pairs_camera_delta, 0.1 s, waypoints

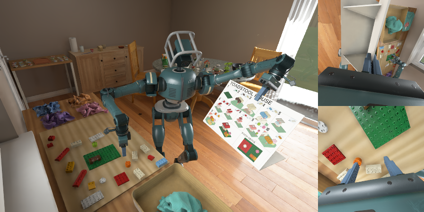R -208 254 1030, -4 87 50, -27 -49 83, 73. L 503 -37 892, -48 84 25, -77 -27 -57, 3. Base. Camera 828, 3 -86 -50

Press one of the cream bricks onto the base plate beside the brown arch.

R: position x=+60 y=+9 z=+16 rotation rx=+0.2 ry=+6.8 rz=+3.5 | L: position x=+0 y=+0 z=+0 rotation rx=-0.1 ry=-0.1 rz=+0.2 grip=-3 | base forward=+0 left=+0 turn_left=+0.0
